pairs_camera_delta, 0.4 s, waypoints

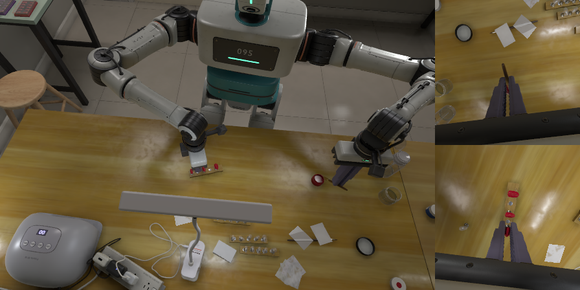R -70 76 912, -2 49 87, 23 85 -47, 11. L 366 108 784, -4 59 81, -100 -8 2, 7. Base. Camera 890, 3 -49 -87

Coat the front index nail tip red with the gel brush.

R: position x=+0 y=+3 z=+4 rotation rx=+0.0 ry=-0.3 rz=-0.6 grip=-2 | L: position x=+0 y=+0 z=+0 grip=-6 | base forward=+0 left=+0 turn_left=+0.0
